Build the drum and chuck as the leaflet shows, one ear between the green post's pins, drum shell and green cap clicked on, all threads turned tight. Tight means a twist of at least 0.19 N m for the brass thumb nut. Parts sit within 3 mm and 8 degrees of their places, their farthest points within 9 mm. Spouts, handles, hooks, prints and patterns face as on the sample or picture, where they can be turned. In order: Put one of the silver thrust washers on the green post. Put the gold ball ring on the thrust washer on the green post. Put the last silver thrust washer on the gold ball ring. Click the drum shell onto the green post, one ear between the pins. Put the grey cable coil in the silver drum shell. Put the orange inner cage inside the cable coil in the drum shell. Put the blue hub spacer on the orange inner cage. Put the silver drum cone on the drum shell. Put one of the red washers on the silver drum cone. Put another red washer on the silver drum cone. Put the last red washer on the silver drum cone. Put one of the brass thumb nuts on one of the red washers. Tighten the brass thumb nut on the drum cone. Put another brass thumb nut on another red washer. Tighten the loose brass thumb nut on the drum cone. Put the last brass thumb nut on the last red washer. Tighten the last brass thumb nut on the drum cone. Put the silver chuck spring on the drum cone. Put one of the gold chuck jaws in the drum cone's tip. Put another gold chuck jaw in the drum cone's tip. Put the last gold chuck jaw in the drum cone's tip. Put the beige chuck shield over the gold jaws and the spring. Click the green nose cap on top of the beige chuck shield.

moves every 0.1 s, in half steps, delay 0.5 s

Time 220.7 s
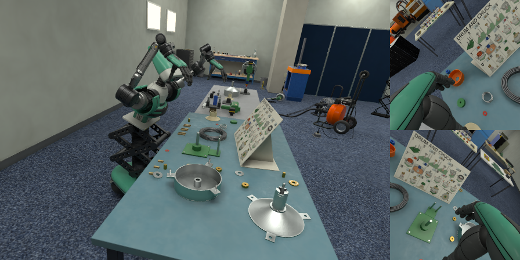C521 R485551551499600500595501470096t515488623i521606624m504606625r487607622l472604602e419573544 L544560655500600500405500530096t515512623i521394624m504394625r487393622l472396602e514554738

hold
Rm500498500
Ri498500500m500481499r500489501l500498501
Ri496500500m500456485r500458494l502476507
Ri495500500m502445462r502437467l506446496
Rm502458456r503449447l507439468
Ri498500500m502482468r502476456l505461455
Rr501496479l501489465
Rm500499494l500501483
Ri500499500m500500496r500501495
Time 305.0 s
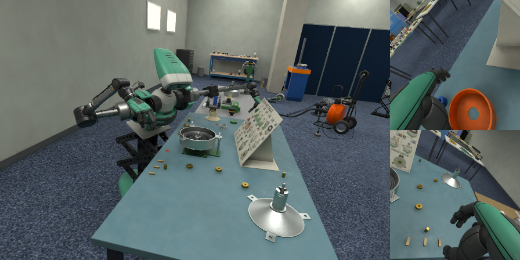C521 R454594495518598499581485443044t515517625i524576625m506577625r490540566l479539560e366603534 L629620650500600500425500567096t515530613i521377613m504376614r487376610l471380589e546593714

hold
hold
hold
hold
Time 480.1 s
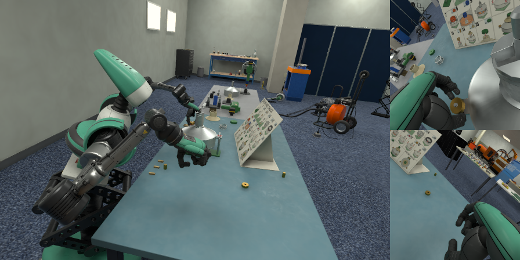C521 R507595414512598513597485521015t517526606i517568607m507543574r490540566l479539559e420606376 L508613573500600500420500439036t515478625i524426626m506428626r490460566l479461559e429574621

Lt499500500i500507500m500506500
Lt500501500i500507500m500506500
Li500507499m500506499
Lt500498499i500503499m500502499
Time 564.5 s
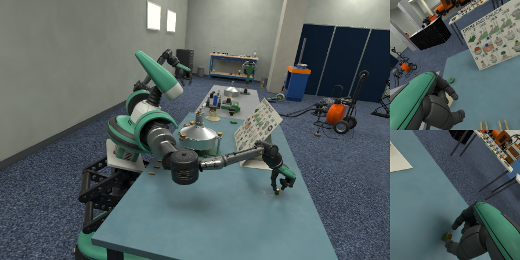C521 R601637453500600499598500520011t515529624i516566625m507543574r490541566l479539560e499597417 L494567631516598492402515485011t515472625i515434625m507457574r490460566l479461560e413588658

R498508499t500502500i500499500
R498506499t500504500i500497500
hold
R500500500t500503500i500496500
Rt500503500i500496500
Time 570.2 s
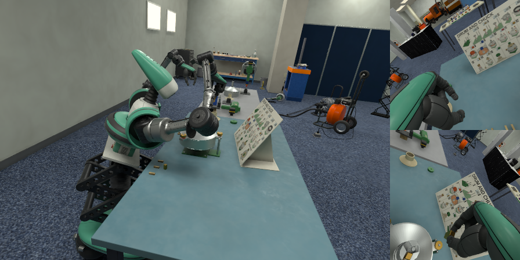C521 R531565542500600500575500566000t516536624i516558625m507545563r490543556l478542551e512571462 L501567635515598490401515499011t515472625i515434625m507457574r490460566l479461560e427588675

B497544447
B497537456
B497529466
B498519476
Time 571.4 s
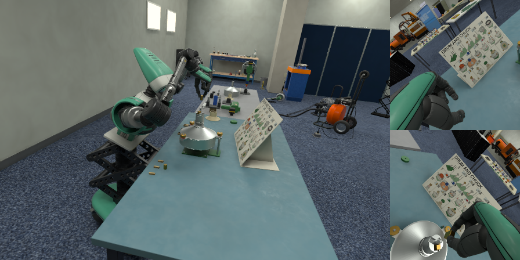C521 R515565545500600500596500528000t516536624i516558625m507545563r490543556l478542551e467571478 L527567642509598484410515540011t515472625i515434625m507457574r490460566l479461560e473588708

R502526511
R501524510500498500500
R498518503
R497508501
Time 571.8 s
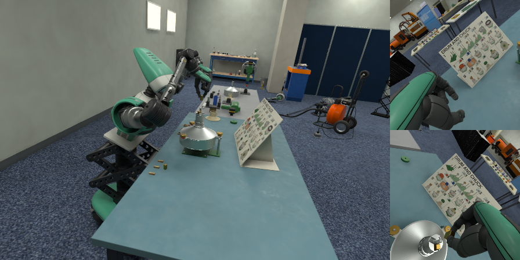C521 R515565545500600500596500529000t516536624i516558625m507545563r490543556l478542551e467572478 L527567642509598484410515540011t515472625i515434625m507457574r490460566l479461560e473588707

hold
hold
hold
R496508499499502497500
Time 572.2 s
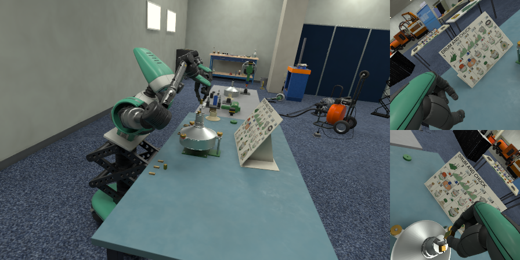C521 R515572547500600500595500530000t516536624i516558625m507545563r490543556l478542551e467574477 L527567642509598484410515540011t515472625i515434625m507457574r490460566l479461560e473588708

R491518499498502496500
R494528498498502496500
R498534499
R501530498
R499520497
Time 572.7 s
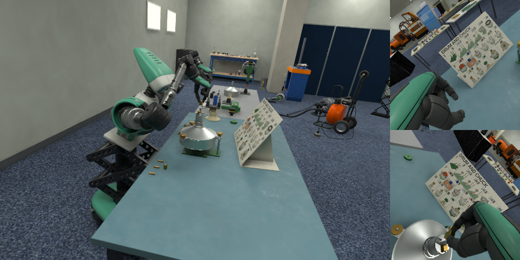C521 R515573547500600500595500530000t516536624i516558625m507545563r490543556l478542551e467575476 L527567642509598484410515540011t515472625i515434625m507457574r490460566l479461560e473588708

R498510499
hold
hold
R500506500
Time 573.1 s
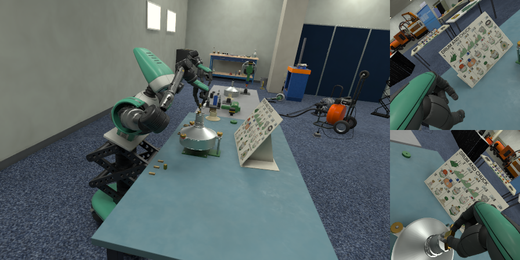C521 R514578547502600499596498529000t516536624i516558625m507545563r490543556l478542551e465578474 L527567642509598484410515540011t515472625i515434625m507457574r490460566l479461560e473588708

R500512500
R500514500
R500512500
R500508500
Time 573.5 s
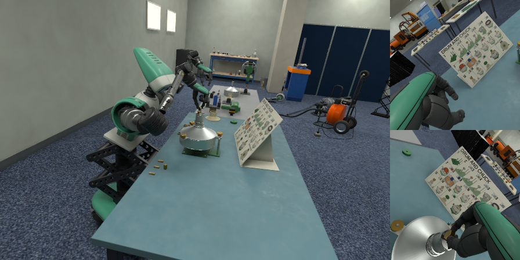C521 R514581547502600499596498529000t516536624i516558625m507545563r490543556l478542551e465580473 L527567642509598484410515540011t515472625i515434625m507457574r490460566l479461560e473588708

hold
hold
hold
R498504499t501506498i501494498
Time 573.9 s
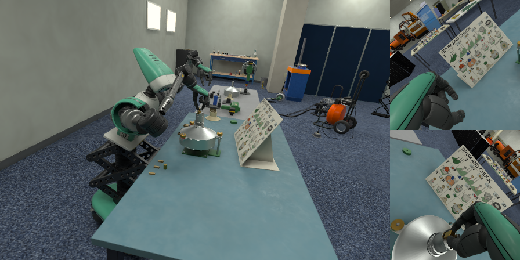C521 R514584547502600499596498529000t516536624i516558625m507545563r490543556l478542551e464581472 L527567642509598484410515540011t515472625i515434625m507457574r490460566l479461560e473588708

R498508499t500501500i500499500
Rt500499500i500501500
Rt500499500i500501500
Rt500498500i500502500
Rt500497500i500502500
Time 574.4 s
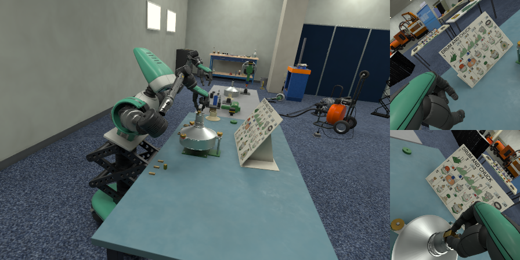C521 R514585547502600499596498529000t516536624i516558625m507545563r490543556l478542551e464581472 L527567642509598484410515540011t515472625i515434625m507457574r490460566l479461560e473588708

Rt500494500i499505500m500500502r500498504l500499503
Rt500493500m499499507
Rt500496500m499500505r500498507l501498506
Ri500501500m500500503r500500504l500499503
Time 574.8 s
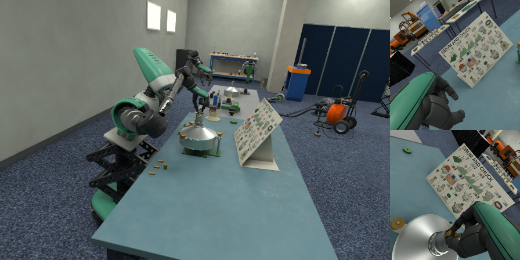C521 R514586546502600499596498529003t515534624i516560625m507545563r490543556l478542551e464582472 L527567642509598484410515540011t515472625i515434625m507457574r490460566l479461560e473588708

Rm500499504r500500504l500500503
Rr500500502l500500502
Rm500499504r500500502
Rr500500502
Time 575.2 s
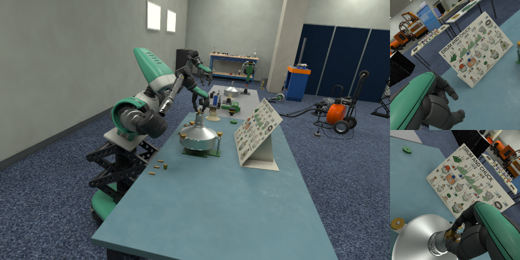C521 R514586546502600499596498529010t515529624i515564625m507544566r490542559l478541553e464582472 L527567642509598484410515540011t515472625i515434625m507457574r490460566l479461560e473588708

R500496500m500501502l501500501
R500484500r500499501
R499468502r500499501e501480506
R499452502l500499501
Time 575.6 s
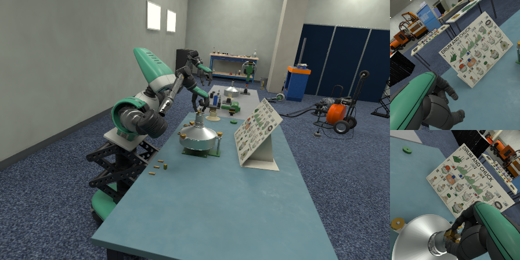C521 R514586546502600499596498529012t515528624i515566626m506543572r490541564l478540558e464582472 L527567642509598484410515540011t515472625i515434625m507457574r490460566l479461560e473588708

R497444501i500501500
R498450499
R497460493500498500500
R481462471500494500500
R464464442500490500500
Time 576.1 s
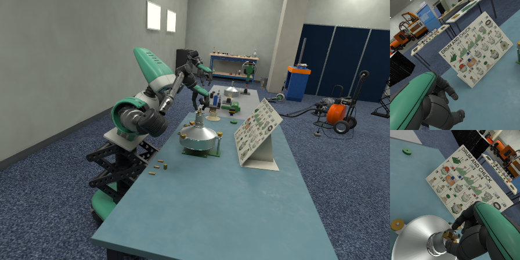C521 R514582546502600499596498529012t515528624i515566626m507543574r490540566l479540559e464580472 L527567642509598484410515540011t515472625i515434625m507457574r490460566l479461560e473588708

R453476420500486500500
R448490409500484500500
R444500407500482500500e421536452
R444506407497482501500e415534458
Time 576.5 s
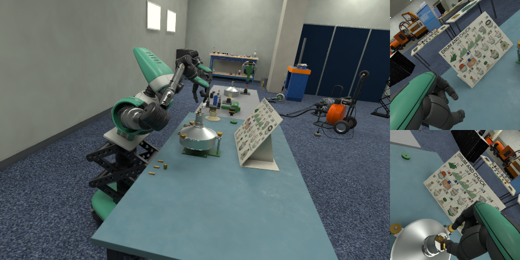C521 R514572546502600499596498529012t515528624i515566626m507543574r490540566l478539560e466575475 L527567642509598484410515540011t515472625i515434625m507457574r490460566l479461560e473588708

R444508407499482502500e415534465
R444506407499482502500e417532473
R444510407499482502500e414528481
R445518410499482502500e410526488
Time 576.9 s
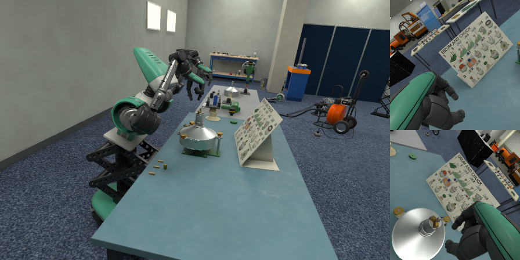C521 R504567531503600499592498538013t515528624i515566626m507543574r490540566l478539560e455579468 L527567642509598484410515540011t515472625i515434625m507457574r490460566l479461560e473588708

R449532415499480502500e400526495
R454548421499480502500e390520506
R461570436497482501500
R471586454497482501500
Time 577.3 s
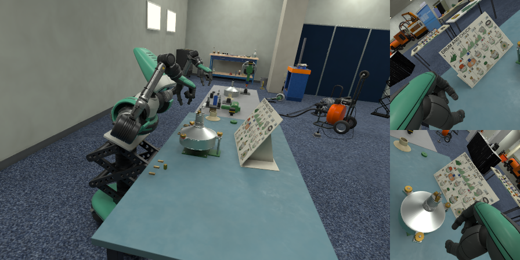C521 R492568511503600500586498551013t515528624i515566626m507543574r490540566l478539560e437586460 L527567642509598484410515540011t515472625i515434625m507457574r490460566l479461560e473588708

R481598471498482503500
R491604484499480502500
R497606493499480502500
R498606496499482502500
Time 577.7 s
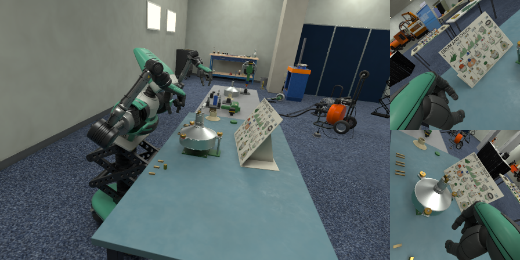C521 R482574495502600500579498561013t515528624i515566626m507543574r490540566l478539560e414592459 L527567642509598484410515540011t515472625i515434625m507457574r490460566l479461560e473588707

R498604499497484501500
R498602499498484499500
R498588499500490500500
R498572499500496500500e487506508
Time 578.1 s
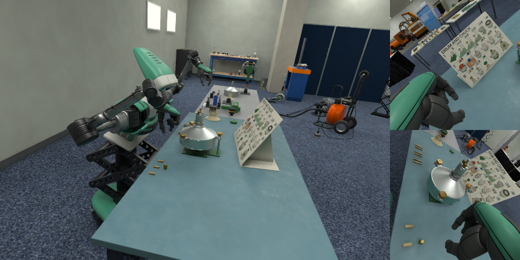C521 R477596486501600500569499573013t515528624i515566626m507543574r490540566l478539560e394593465 L527567642509598484410515540011t515472625i515434625m507457574r490460566l479461560e473588708

R497550501500498500500
R497532501
R500514500
R500504500
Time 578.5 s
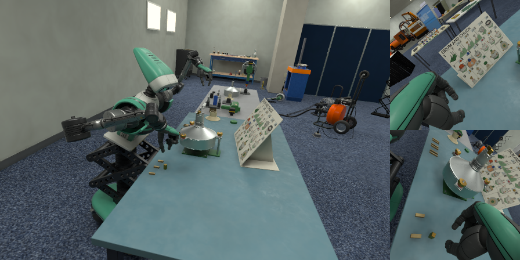C521 R477619486500600500559500581013t515528624i515566626m507543574r490540566l478539560e386593469 L527567642509598484410515540011t515472625i515434625m507457574r490460566l479461560e473588708

hold
hold
R499504509500498500500
R501512517
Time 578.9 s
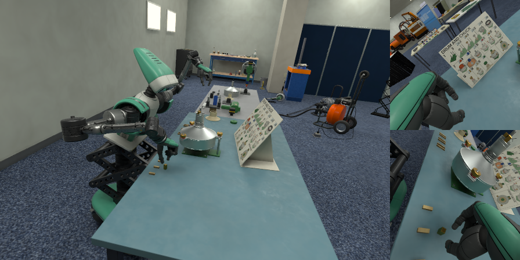C521 R476631486500600500557499582013t515528624i515566626m507543574r490540566l478539560e384594470 L527567642509598484410515540011t515472625i515434625m507457574r490460566l479461560e473588707

R501524520500498500500
R501532520
R501528513498498499500
R499520504t500502501i500497500
R498510499t500504500i500494500
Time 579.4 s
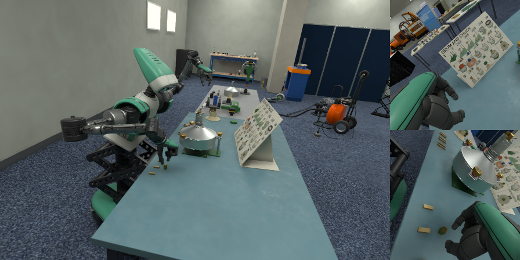C521 R476632486500600500557499582013t515528624i515566626m507543574r490540566l478539560e384594470 L527567642509598484410515540011t515472625i515434625m507457574r490460566l479461560e473588707

R500504500t500504500
Rt500505500i501494500
R500500500i501494500
Rt500504500i501494500
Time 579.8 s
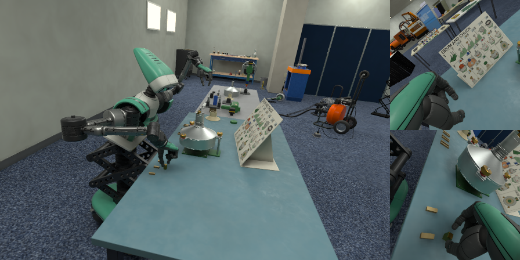C521 R477637490500600500556500583013t515528624i515566626m507543574r490540566l478539560e383593471 L527567642509598484410515540011t515472625i515434625m507457574r490460566l479461560e473588707

hold
Rt500506498i501494498r500500499
Rt501511496i502490495m500500497r500500497l501501498
Rt501515495i502486494
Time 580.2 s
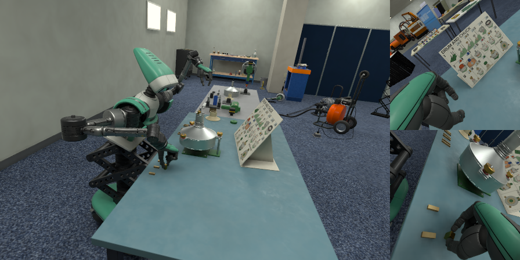C521 R477639490501600500555500583005t515532624i516560626m507543574r490540566l478539560e383593471 L527567642509598484410515540011t515472625i515434625m507457574r490460566l479461560e473588707

Rm500500497r500500497l501501497
R500496500m500500497r500500497
R499484502m500500497r500500497l500500498
R499464502m500500497r500500497l500500498
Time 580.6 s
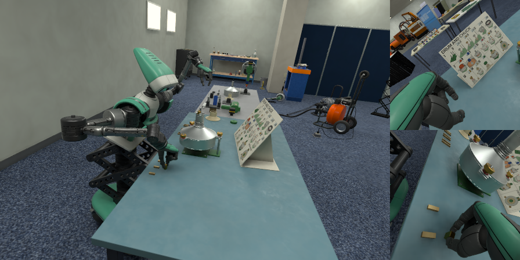C521 R477639490501600500555500583002t515533625i516557626m506543574r490540566l478539560e383593471 L527567642509598484410515540011t515472625i515434625m507457574r490460566l479461560e473588707

R499436502500498500500
R501414503502496501500m500500497r500501497l500501498
R508400510502492501500
R514396522500488500500m500500497r500501497l500501498
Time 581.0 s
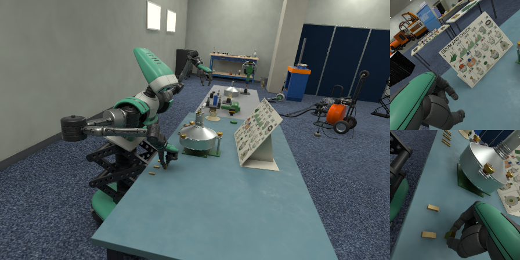C521 R477639490501600500555500583000t515535624i516557625m507544571r490540563l479540557e383593471 L527567642509598484410515540011t515472625i515434625m507457574r490460566l479461560e473588707

R524400533500488500500
R533408544502488501500m500501498r500501498l500501498
R544418556502486501500
R550428565502486501500
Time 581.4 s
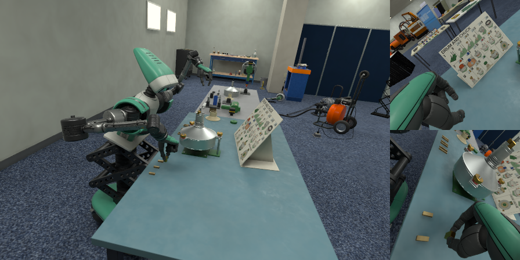C521 R476626490501600500554500584001t515535624i516557625m507544567r490540559l479540554e385593470 L527567642509598484410515540011t515472625i515434625m507457574r490460566l479461560e473588707

R556438571502488501500t502514495m500500499r499502499
R558444575501488498500e630488496
R559448578501486498500e621478509
R559448578501486498500e618472521
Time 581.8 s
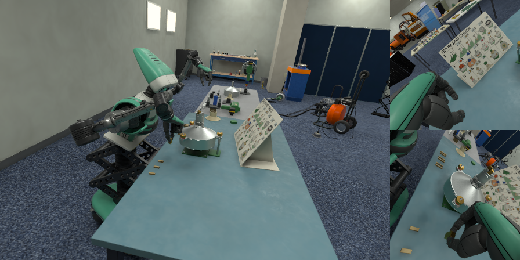C521 R481605497500600500546500589001t515535624i516556625m507544564r490541557l478541552e400593462 L527567642509598484410515540011t515472625i515434625m507457574r490460566l479461560e473588707

R559450578500488500500e613468533
R559450578500488500500
R559452578501488498500
R556456574501488498500
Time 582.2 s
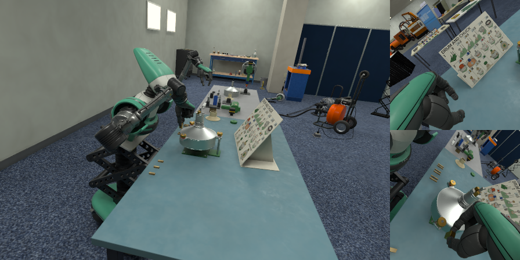C521 R493591511500600500537500593001t515535624i516557625m507545563r490543555l478542551e428593458 L527567642509598485410515540011t515472625i515434625m507457574r490460566l479461560e473588707

R550464565501492498500
R541476554501496498500
R525498534
R510512517
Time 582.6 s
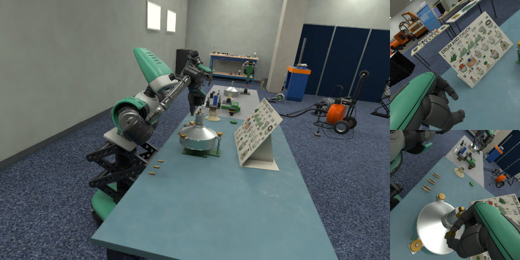C521 R506580527500600499528501596001t515535624i516557625m507545563r490543555l478542551e453586465 L527567642509598484410515540011t515472625i515434625m507457574r490460566l479461560e473588708

R502512504
hold
hold
hold
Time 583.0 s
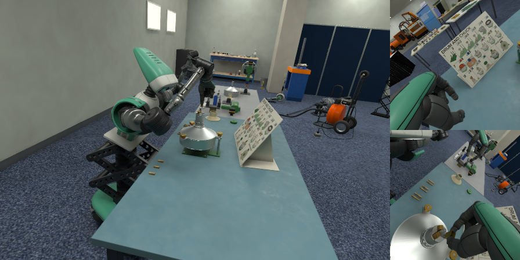C521 R517572542500600499522501598001t515535624i516557625m507545563r490543555l478542551e469580476 L527567642509598484410515540011t515472625i515434625m507457574r490460566l479461560e473588708

R497506501501502498500
R496516499e486508486
R497524498503504499500
R498528499
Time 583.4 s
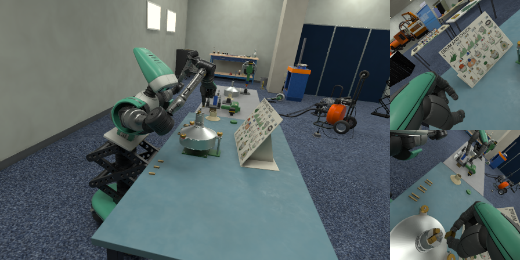C521 R518574544500600500522500598001t515535624i516557625m507545563r490543555l478542551e470580477 L527567642509598484410515540011t515472625i515434625m507457574r490460566l479461560e473588708

R497522501
R497516501
hold
R500502500
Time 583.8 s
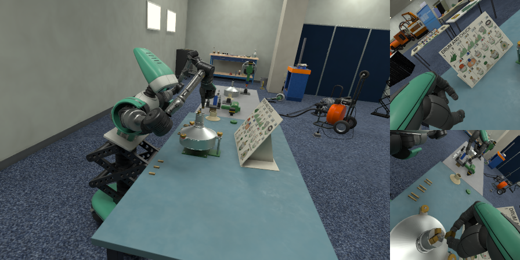C521 R518577544501600500523499597001t515535624i516557625m507545563r490543555l478542551e469581476 L527567642509598484410515540011t515472625i515434625m507457574r490460566l479461560e473588707

hold
hold
R499506502
R499514502
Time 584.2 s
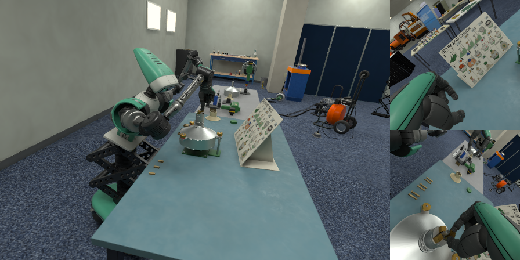C521 R518581544501600501524499597001t515535624i516557625m507545563r490543555l478542551e467584473 L527567642509598484410515540011t515472625i515434625m507457574r490460566l479461560e474588707

R500516500
R498512499499500497500
R498506499
R500502500
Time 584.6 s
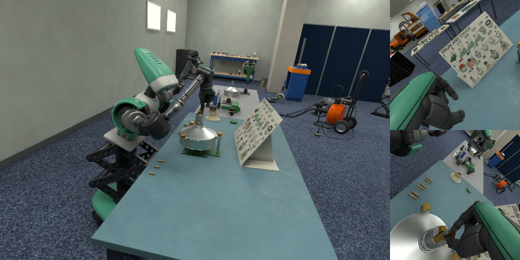C521 R518582544501600501524499597001t515535624i516557625m507545563r490543555l478542551e467584473 L527567642509598484410515540011t515472625i515434625m507457574r490460566l479461560e474588707

hold
hold
R500502500t502510497i502489496
R498504499t501503499i501496499
